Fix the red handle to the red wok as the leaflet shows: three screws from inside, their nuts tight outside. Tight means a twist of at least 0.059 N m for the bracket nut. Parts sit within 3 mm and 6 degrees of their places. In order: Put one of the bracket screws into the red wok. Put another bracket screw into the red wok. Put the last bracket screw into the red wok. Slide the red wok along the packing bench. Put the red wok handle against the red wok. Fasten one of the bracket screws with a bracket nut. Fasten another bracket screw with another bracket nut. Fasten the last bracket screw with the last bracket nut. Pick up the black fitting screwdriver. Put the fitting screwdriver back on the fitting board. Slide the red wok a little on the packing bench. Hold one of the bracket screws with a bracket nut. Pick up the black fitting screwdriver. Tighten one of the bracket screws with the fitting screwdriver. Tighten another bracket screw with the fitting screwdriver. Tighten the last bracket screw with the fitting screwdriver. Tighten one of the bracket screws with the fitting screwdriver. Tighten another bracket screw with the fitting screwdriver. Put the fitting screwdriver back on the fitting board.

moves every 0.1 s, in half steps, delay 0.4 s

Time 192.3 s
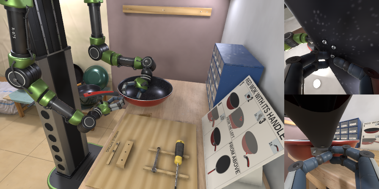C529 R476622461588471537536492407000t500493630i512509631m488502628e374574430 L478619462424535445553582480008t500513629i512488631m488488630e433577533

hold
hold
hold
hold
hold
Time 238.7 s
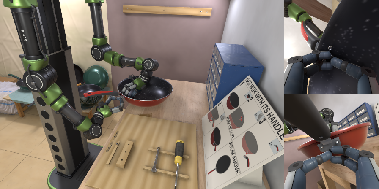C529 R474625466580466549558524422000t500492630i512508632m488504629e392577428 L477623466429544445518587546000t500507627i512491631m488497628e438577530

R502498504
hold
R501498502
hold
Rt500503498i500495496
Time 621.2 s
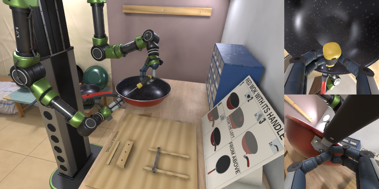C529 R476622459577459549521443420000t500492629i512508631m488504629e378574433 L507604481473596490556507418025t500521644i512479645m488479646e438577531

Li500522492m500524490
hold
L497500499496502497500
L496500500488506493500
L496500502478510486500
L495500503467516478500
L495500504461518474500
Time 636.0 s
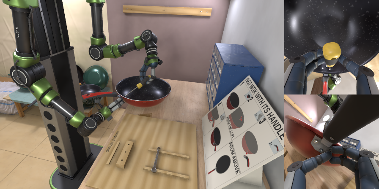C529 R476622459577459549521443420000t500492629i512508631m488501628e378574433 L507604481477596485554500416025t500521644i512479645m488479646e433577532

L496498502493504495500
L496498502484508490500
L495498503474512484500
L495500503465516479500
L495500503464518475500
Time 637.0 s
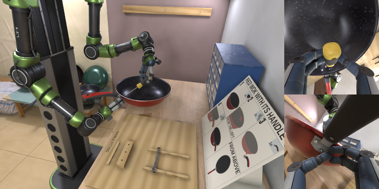C529 R476622459577459549521443420000t500492629i512508631m488501628e378574433 L507604481486594469545477413025t500521644i512479645m488479646e425576533

L497500499500500500500
hold
hold
hold
L498500501491504495500
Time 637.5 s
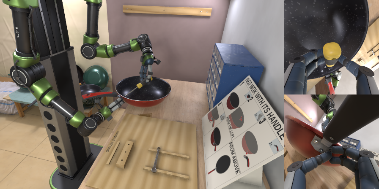C529 R476622459577459549521443420000t500492629i512508631m488501628e378574433 L507604481491591459538465414025t500521644i512479645m488479646e421575533

L496500502482508491500i500523491
L495502503474514484500
L495500503469516482500
L496500502474512484500
hold
Rt500507496
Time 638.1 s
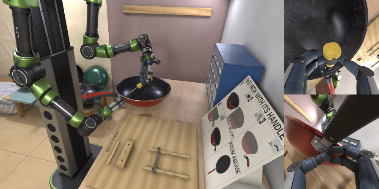C529 R476622459577459549521443420000t500492629i512508631m488501628e378574433 L507604481492590456536462415025t500521644i512479645m488479646e420575532

hold
hold
hold
L498500501491504495500
L496500502484508490500
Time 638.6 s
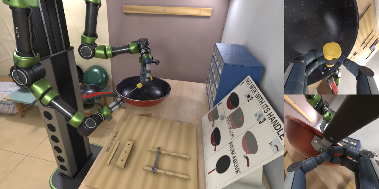C529 R476622459577459549521443420000t500492629i512508631m488501628e378574433 L507604481497583445526447419025t500521644i512479645m488479646e418574531

L496502502474514484500
L496502502471516481500
L496502502474512484500
Rt500509495i500490494m500498499
Rt500508495m500499499
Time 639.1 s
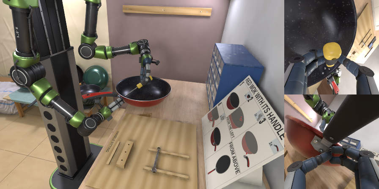C529 R476622459577459549521443420000t500492629i512508631m488501628e378574433 L507604481498580440522442421025t500521644i512479645m488479646e418574530

Rt500510494m500498498
Rt500509495m500498499
Rt500507496i500491495m500499500
Rt500508495 L497498499504500503500
Rt500507496 L499498498510496506500
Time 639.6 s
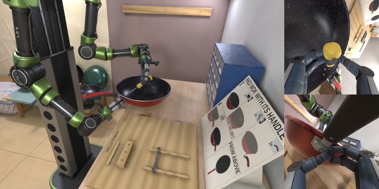C529 R476622459577459549521443420000t500492629i512508631m488501628e378574433 L507604481501572431513431429025t500521644i512479645m488479646e418574528

Rt500509495i500490494m500498499 L498498496513494509500
Rt500510494i500489493m500497498 L498498496517492512500
L500498500514492511500
Rt500508495i500490494m500499499 L503496501510496506500
Rt500507496i500491495 L504496505
L507494505
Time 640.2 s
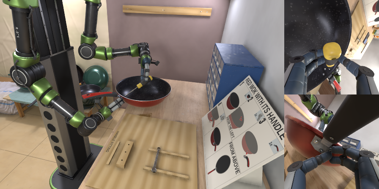C529 R476622459577459549521443420000t500492629i512508631m488501628e378574433 L507604481500575434516435426025t500521644i512479645m488479646e418574529

L507494505
hold
hold
hold
hold
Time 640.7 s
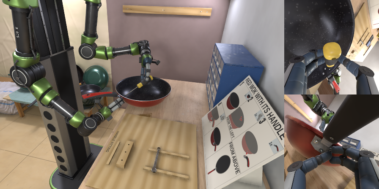C529 R476622459577459549521443420000t500492629i512508631m488501628e378574433 L507603482499579439520440423025t500521644i512479645m488479646e418574529

L504496505513492509500
L508494507528486517500
L507496510539480526500
Rt500505497i500493496 L503500512543480528500
Rt500502499i500498499m500499500 L501504511543478528500
Rt500499500i500501500m500501500 L498506510543478528500
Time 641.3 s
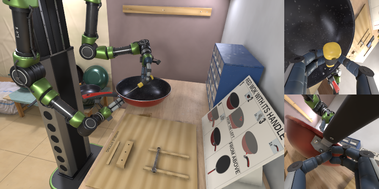C529 R476622459577459549521443420000t500492629i512508631m488501628e378574433 L508603482498580440522442422025t500521644i512479645m488479646e419575529

Rt500498500i500502500m500502500 L499508507543478530500
Rt500496500i500504500m500504500 L499508507543480530500
Rt500495500i500506500m500505500 L500506504543480530500
Rt500495500 L500506504543480530500
R495502498i500505501 L500506504543480530500
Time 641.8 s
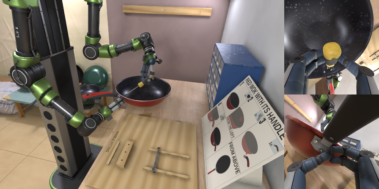C529 R476622459577459549521443420000t500492629i512508631m488502628e378574433 L509604485487593466543475413025t500521644i512479645m488479646e425576532

R488504494t500497500i500505502 L500508504543480530500
R485506492t500499500i500505502 L500508504543480530500
R483506493501498502500t500501500i500501501m500503501 L500508504542480527500
R485508496511494508500i500498500m500504501 L501504502529486519500
R489508501519490515500m500504501 L500500500516492510500
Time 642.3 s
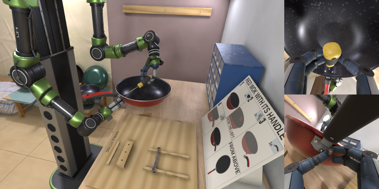C529 R476622458577459549521443420006t500486629i512512630m488507628e378574433 L508606487469595493557512419025t500521644i512479645m488479646e436577531

R492508506528486522500m500503501
R493506508529484524500m500502501 L498498501
R492506511532482525500
R492506511532482525500
R492508511532482525500
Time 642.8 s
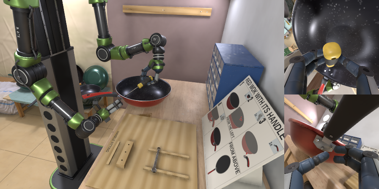C529 R473623457577460549527450418008t500486629i512513631m488510629e379574434 L509607488455589509561538430025t500521644i512479645m488479646e447577527

R493508508532482525500
R493508508531482523500
R493508508532482525500
R493506508532482525500
R491506509532482525500
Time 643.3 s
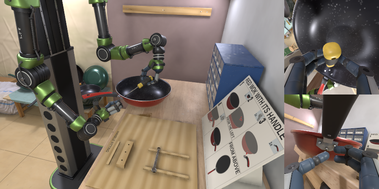C529 R472625459578462550544475414008t500487629i512513631m488512630e383575432 L509607488455589509561538431025t500521644i512479645m488479646e447577527

R492506511531482523500
R493508508528484522500
R495506507521488516500
hold
hold
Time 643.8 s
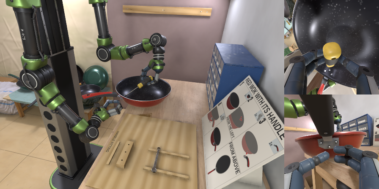C529 R471627461578465552555500417008t500487629i512513631m488512630e389576430 L509607488455589509561538430025t500521644i512479645m488479646e447577527

hold
hold
hold
R505492506501500502500
R511486510503500501500
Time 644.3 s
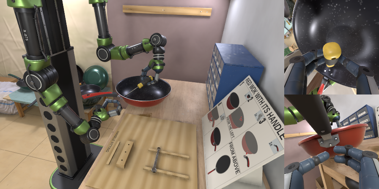C529 R470628462578466553560518422008t500487629i512513631m488512630e393577428 L508607488455589509561538430025t500521644i512479645m488479646e447577527

R512486512
R511488510
R508492507
R507494505500502500500
R507496505
R505496506
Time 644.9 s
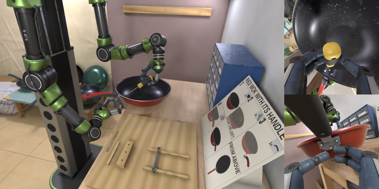C529 R472626463578465552560519423008t500487629i512513631m488512630e392577428 L509607488455589509561538430025t500521644i512479645m488479646e447577527

R504496505500500500500
hold
hold
hold
R498498501t500504501i500495500m500496501
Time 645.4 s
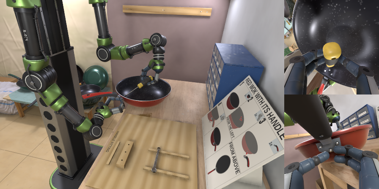C529 R474625464578465552560519422008t500487629i512513631m488512630e392577427 L509607488455589509561538430025t500521644i512479645m488479646e447577527

R497498499
Rt500504500i500494499m500495500
Rt500505500i500494500m500495500
R498498501t500502499i500498499m500498499
R498496501t500504497i500497498m500498498
R498496501t500506495i500495496m500497497
hold
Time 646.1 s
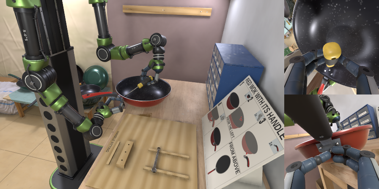C529 R474625464578465552560519422002t500490630i512509631m488509631e392577427 L509607488455589509561538430025t500521644i512479645m488479646e447577527

Rt500506496i500493496m500497498
Rm500498499
hold
hold
hold
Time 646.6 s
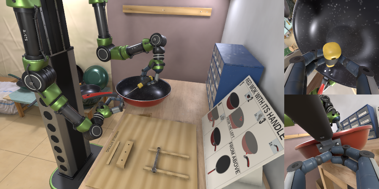C529 R474625464578466552560519422000t500492629i512508631m488504628e392577427 L509607488455589509561538430025t500521644i512479645m488479646e447577527

hold
R496498502
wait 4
L495496494
L492496488501502502500
L492496488
L491498491
L493500495
L492500497
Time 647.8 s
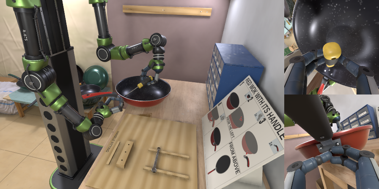C529 R473625464578465552560519422000t500492628i512508631m488503628e391577427 L508607487455589509561538430025t500521644i512479645m488479646e447577527

hold
L495500498
L495500498
L495500498
hold
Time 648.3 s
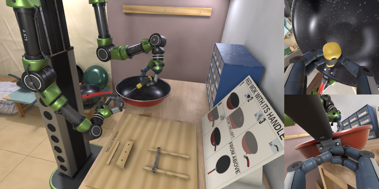C529 R473625464578465552560519422000t500492628i512508631m488503628e391577427 L507607486455589510560539430025t500521644i512479645m488479646e447577527

hold
Rt500505497i500492495
hold
hold
hold
L496500500
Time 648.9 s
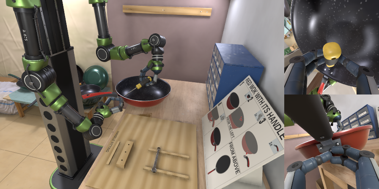C529 R473625464578465552560519422000t500492628i512508631m488503628e391577427 L506608485455589510560539430025t500521644i512479645m488479646e446577527

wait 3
L496498500493504495500
L496498500483508488500
L495498503471512481500
L493498503462516476500
L494498505456520473500
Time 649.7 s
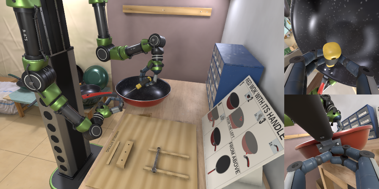C529 R473625464578465552560519422000t500492629i512508631m488503628e391577427 L506608485455589510560538430025t500521644i512479645m488479646e446577527

L494498505452520470500
L495498504451520468500
L495498504449520469500
L495498504451522468500
L495498504452522470500
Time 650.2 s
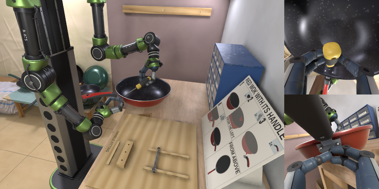C529 R473625464578465552560519422000t500492629i512508631m488503628e391577427 L506608485468595493556513418025t500521644i512479645m488479646e437577531

L495500504455520471500
L497500504459516475500
L497500504472510483500
hold
hold
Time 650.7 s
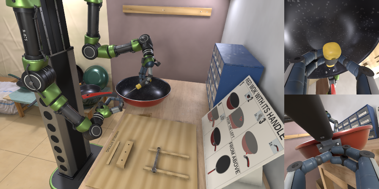C529 R473625464578465552560519422000t500492629i512508631m488503628e391577427 L506607485485592464542473413025t500521644i512479645m488479646e423575532

hold
hold
L498500501494504496500
L496500500484508490500
L496500502472512483500
